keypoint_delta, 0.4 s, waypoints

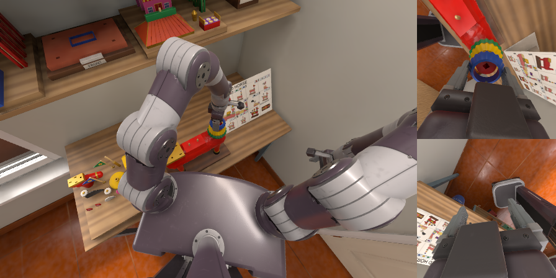R 439 649 181, 1 100 0, -20 0 -98, 94. L 45 651 428, 0 100 1, 25 -1 97, 75. Base. Camera 972, 0 89 46, 100 0 0

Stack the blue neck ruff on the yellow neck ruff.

R500500500 L500510500498499495501499504 B500500500
